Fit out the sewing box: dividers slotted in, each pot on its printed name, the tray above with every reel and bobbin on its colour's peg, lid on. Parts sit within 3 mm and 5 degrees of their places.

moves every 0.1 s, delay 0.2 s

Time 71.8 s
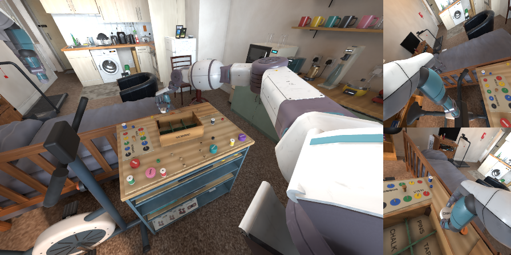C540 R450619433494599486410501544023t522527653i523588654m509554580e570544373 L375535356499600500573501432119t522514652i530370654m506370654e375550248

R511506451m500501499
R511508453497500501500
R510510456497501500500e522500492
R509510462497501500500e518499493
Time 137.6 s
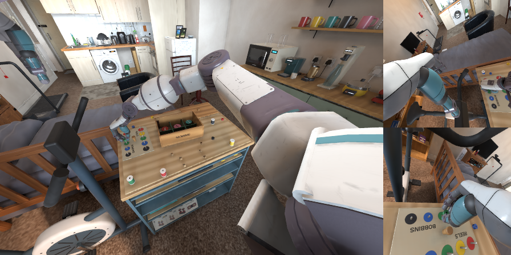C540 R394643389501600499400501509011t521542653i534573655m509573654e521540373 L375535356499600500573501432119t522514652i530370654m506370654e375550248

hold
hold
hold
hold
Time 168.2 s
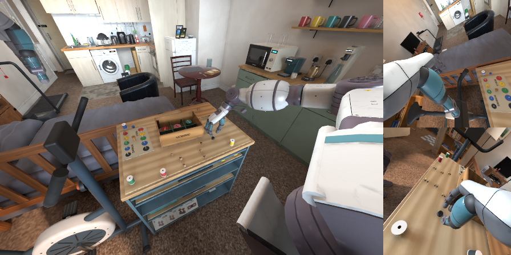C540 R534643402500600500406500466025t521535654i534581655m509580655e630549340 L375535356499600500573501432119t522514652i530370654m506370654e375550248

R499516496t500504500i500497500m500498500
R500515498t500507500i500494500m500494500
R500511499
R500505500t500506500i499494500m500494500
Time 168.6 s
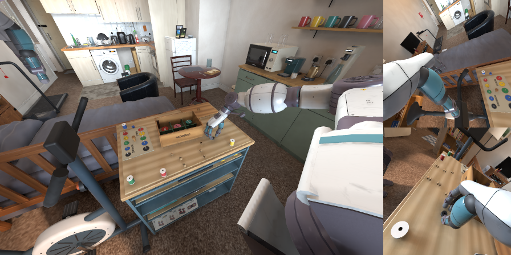C540 R534649400501600499406500466022t521537654i534579655m509579655e629549341 L375535356499600500573501432119t522514652i530370654m506370654e375550248

Rt500501500i499494500m500494500
R500501500t500504499i499498499m500498499
Rt501508497i499497498m499498498
Ri500499498
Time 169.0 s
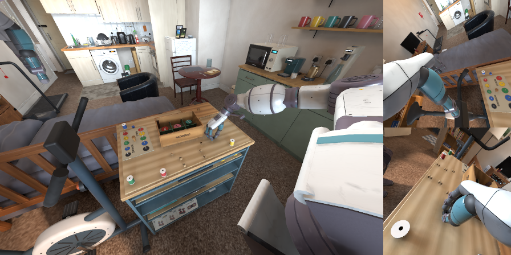C540 R534651400501600499406500465013t521540654i534574656m509573656e628549342 L375535356499600500573501432119t522514652i530370654m506370654e375550249

Rt501507498i500498499
R500499500
R500490500
R500479500
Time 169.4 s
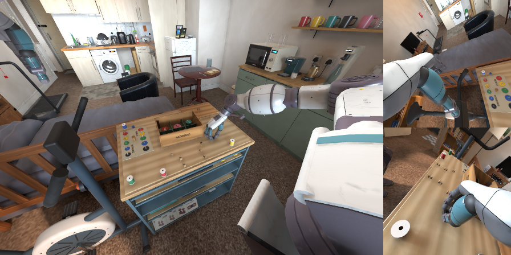C540 R534651400501600499406500465012t522543653i534575654m509574654e628549342 L375535356499600500573501432119t522514652i530370654m506370654e375550248

R500463500
R500451500e511502488
R499445500e510504489
R496446499e507503492
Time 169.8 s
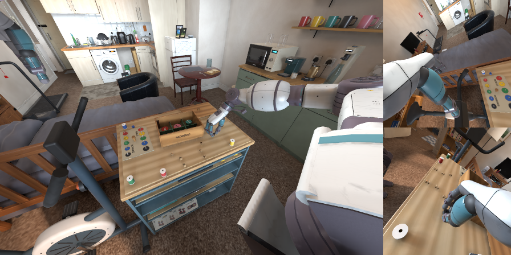C540 R534639400500600500406500466012t522543653i534575655m509574654e631549339 L375535356499600500573501432119t522514652i530370654m506370654e375550248

R486452496
R472459493
R458474490
R449486488
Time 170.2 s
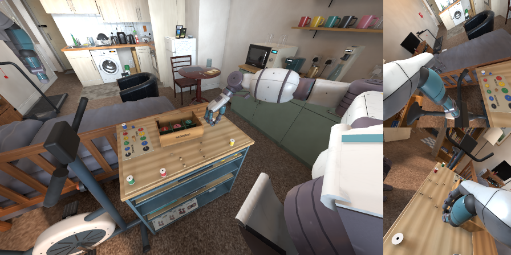C540 R529618399500600500406500466012t522543653i534575655m509574654e633550336 L375535356499600500573501432119t522514652i530370654m506370654e375550249

R446493486
R447494486
R447496485
R447497486
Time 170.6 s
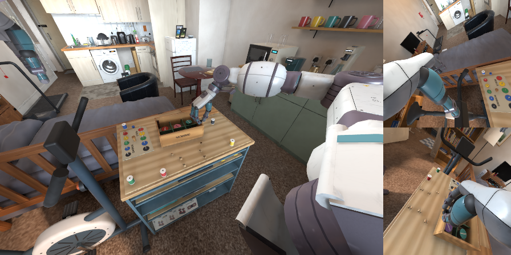C540 R508611394501600500406501466012t522543653i534575655m509574654e626547344 L375535356499600500573501432119t522514652i530370654m506370654e375550248

R447499486t499505499i499496499
R446502486e466490524
R446506486
R447507487
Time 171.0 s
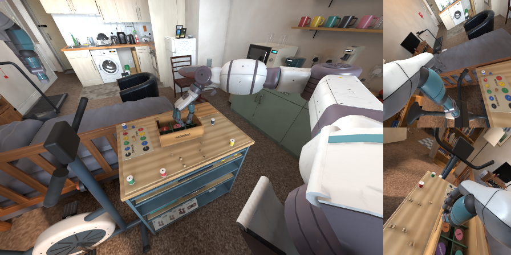C540 R485610387501600499406501466012t521542653i534575655m509574654e612544355 L375535356499600500573501432119t522514652i530370654m506370654e375550248

R448512486500501501500
R449514486
R450517486e457495517
R450520487t502506498e454496516
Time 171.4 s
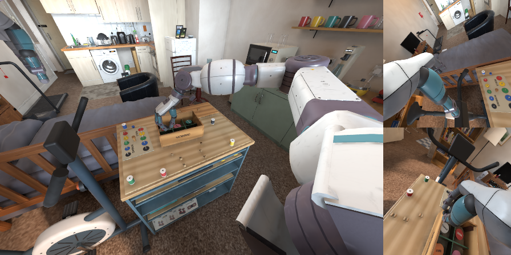C540 R463614381502600499406501466011t520542653i534574654m509574654e595540364 L375535356499600500573501432119t522514652i530370654m506370654e375550248

R450522488e454499514
R452526488e454503512
R453526489
R454528488
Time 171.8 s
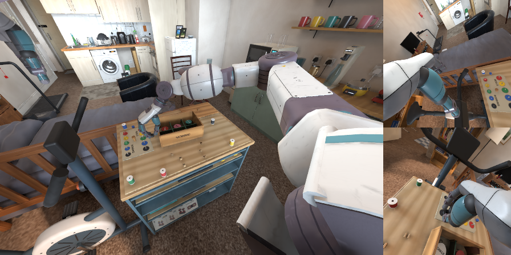C540 R441623376502600499406501466011t521542653i534574654m509574654e575539372 L375535356499600500573501432119t522514652i530370654m506370654e375551248

R453527487
R453526488e452508503
R456525489e453507501
R461523490e458508499
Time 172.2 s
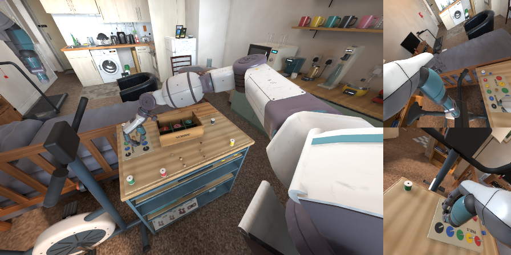C540 R421634370502600499406501466011t521542653i534574654m509574654e553543375 L375535356499600500573501432119t522514652i530370654m506370654e375550248

R473518493
R484509497
R494505500
R498502500t501504499i499498499m501499499
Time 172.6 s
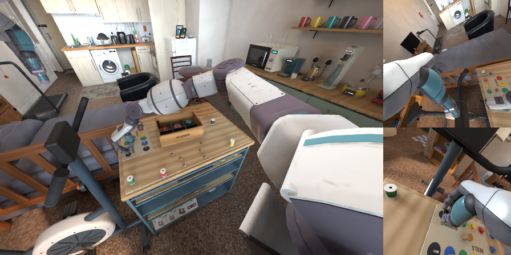C540 R406643366501600499406501466011t521542653i534574654m509574654e536546375 L375535356499600500573501432119t522514652i530370654m506370654e375551248

R499501500
hold
hold
hold
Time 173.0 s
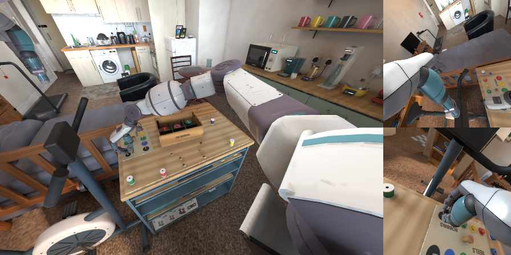C540 R405644366501600500406501466012t521542653i533575654m509574654e533547375 L375535356499600500573501432119t522514652i530370654m506370654e375551248

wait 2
R500501500
R500503500501500499500
R500504500
R500503501t501505499i500497500
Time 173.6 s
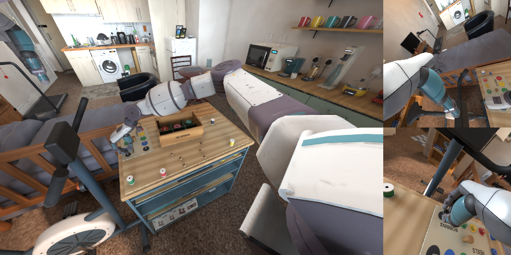C540 R405644366501600500406501466012t521542653i533575654m510574654e533548375 L375535356499600500573501432119t522514652i530370654m506370654e375551248

R499504501m499498500
R498505501i500496499
R498505500
R500505500
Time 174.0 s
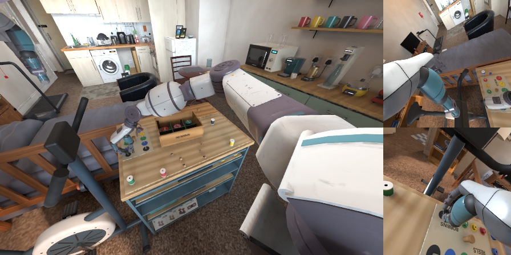C540 R405646367502600501406502466012t521542653i534575655m509574654e532548375 L375535356499600500573501432119t522514652i530370654m506370654e375551248

R500505500t501504499i499498499
R500505500
R500504500
R500505500
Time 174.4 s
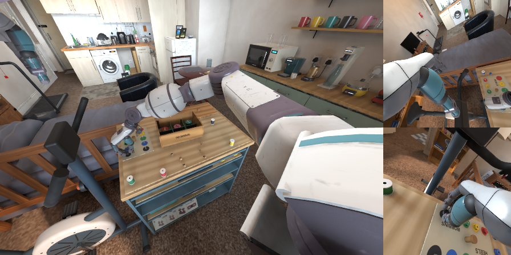C540 R404648367502600501406502466012t521542653i534574654m509574655e532549375 L375535356499600500573501432119t522514652i530370654m506370654e375551248

R500505500
R500504500
R500503500
hold
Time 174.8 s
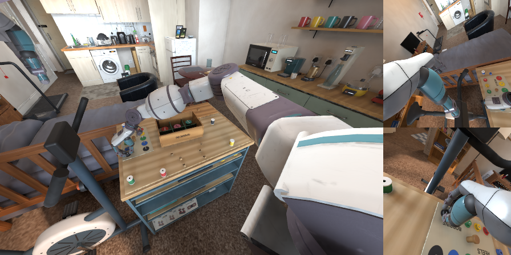C540 R404650367502600501406502466012t521542653i534575654m509574655e531551375 L375535356499600500573501432119t522514652i530370654m506370654e375551248

hold
Rt501503500i500498500m500499500
Rt500501500i500499500m500499500
R500500500t500499500i500501500m500501500
hold
Rt500499500i500502500m500502500
Rt500498500m500502500
Rt500497500i500502500m500502500
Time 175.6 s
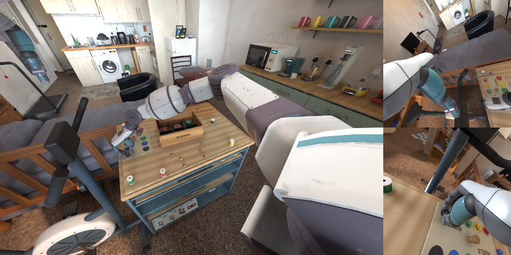C540 R404650367502600501406502466014t521541653i534576655m509575655e531551375 L375535356499600500573501432119t522514652i530370654m506370654e375551248

hold
hold
hold
hold
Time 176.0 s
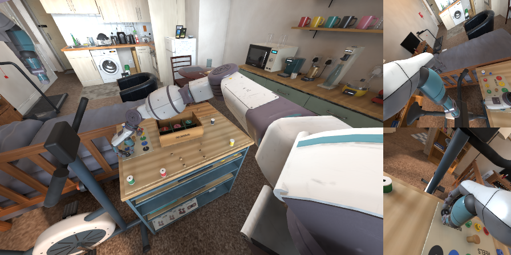C540 R404650367502600501406502466019t521538653i534578655m509577655e531551375 L375535356499600500573501432119t522514652i530370654m506370654e375551248

hold
R500491500e500491501
R502482499
R512475494500498500500i500499500m500501500
R524474488500496500500t501499500i500501500m500502500
R536482482500494500500t501496500i500504500m500505500e534490502
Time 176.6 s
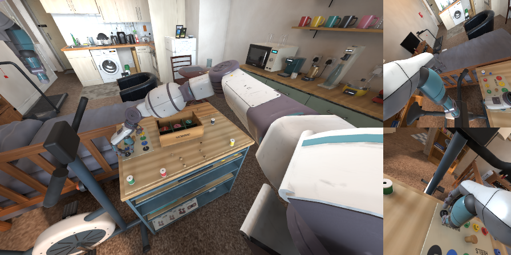C540 R405646366501600501406502466019t521538653i534578655m509577655e532547375 L375535356499600500573501432119t522514652i530370654m506370654e375550248

R544492478499492500500t501494500i500506500m500506500e539494501
R547498477499492499500t500495500i500505500e541499499
R546497477499492499500e542500497
R546497477499491500500e541499496
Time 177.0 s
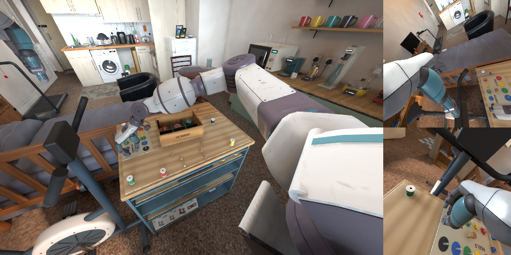C540 R419638359501600501409501459026t521535653i534581655m509581655e546542376 L375534356499600500573501432119t522514652i530370654m506370654e375550249

R548499476499491500500
R548498476499492499500
R546497477499492499500
R543498478499492499500e536500491
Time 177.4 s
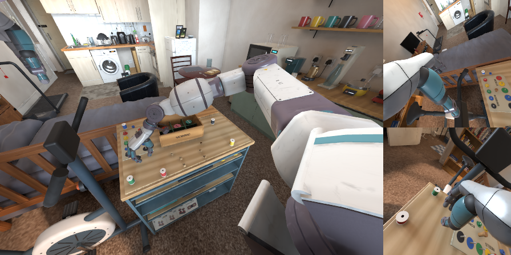C540 R439637349500600501415501448031t521532653i534584655m509584655e565543374 L375535356499600500573501432119t522514652i530370654m506370654e375550248

R538499480499493499500e531499491
R526499486499495499500
R515500492499497499500
R508500497499498499500
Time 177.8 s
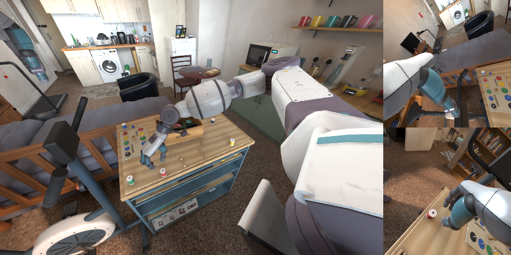C540 R457636340500600501421501439031t521532653i534584655m509584655e581543370 L375534356499600500573501432119t522514652i530370654m506370654e375550248

R504501499
hold
hold
hold
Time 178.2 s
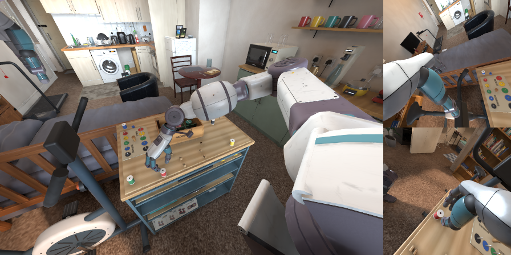C540 R462636337501600500423501436031t521532653i534584655m509584655e585544368 L375535356499600500573501432119t522514652i530370654m506370654e375550248

hold
hold
R500506497
R501513494
R501519494
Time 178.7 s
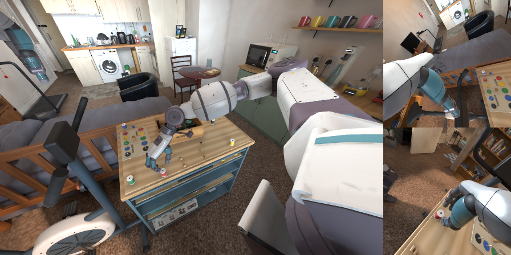C540 R462636337501600500423501436031t521532653i534584655m509584655e585544368 L375535356499600500573501432119t522514652i530370654m506370654e375550248

R501519496500500501500t500503500i500498500m500498500
R500517498t500507500i500495500m500495500
R500512500m500495500
R500507500t500505500i500495500m500495500
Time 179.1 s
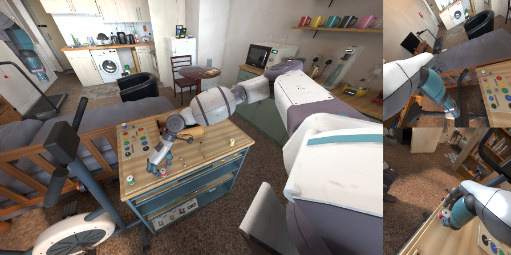C540 R463644335501600500423500436029t521533653i534583655m509583655e584547369 L375535356499600500573501432119t522514652i530370654m506370654e375550248

Rt500499500i500495500m500494500
Rt500502499i500499499m500499499
Rt501507498i499499499m500498498
Rt501512497i499498499m500498498
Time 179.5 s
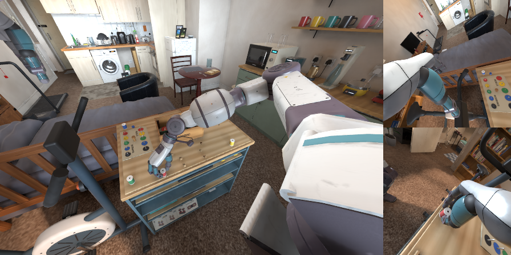C540 R462647335500600500423500436021t521536654i534578655m509577655e583548369 L375535356499600500573501432119t522514652i530370654m506370654e375550248

hold
R500498500t500508498i499496499
R499490502m500496499e500494500
R496483506500501500500e501491500
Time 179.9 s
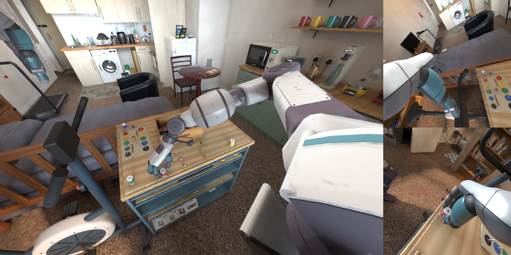C540 R463647335500600500423500436019t522540653i534579655m509578654e583548369 L375535356499600500573501432119t522514652i530370654m506370654e375550248

R486484521499504500500e494493502
R477489537499508500500
R471493545500510499500
R470494546500510499500e479498506
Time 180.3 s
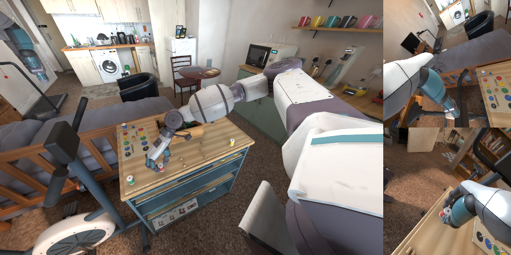C540 R458641342500600499420500439019t522539653i533579654m509578654e582545370 L375534356499600501573501432119t522514652i530370654m506370654e375550249

R470493546501510500500e477496506
R470493545501510501500e476496506
R471493545501510501500e477498505
R470493546501510500500e475498505
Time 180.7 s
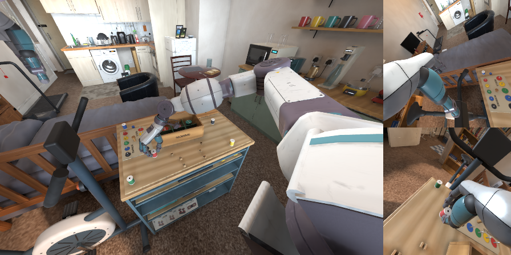C540 R446638361501600499412500452019t522539653i533579654m509578654e574545372 L375535356499600500573501432119t522514652i530370654m506370654e375550248

R470493546501510500500e472498505
R471496546501510500500e472500504
R470492547501510501500e472498503
R471493545501510501500e469499503
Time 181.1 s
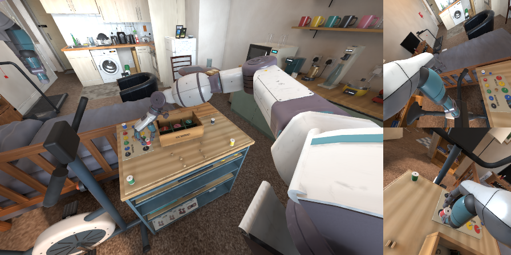C540 R433635381501600499406501465019t522539653i533579654m509578654e562544374 L375535356499600500573501432119t522514652i530370654m506370654e375550248

R471495545501510500500e468501502
R470493546502510500500e465501501
R470493546502510500500e464502500
R471495545501510500500e463503498
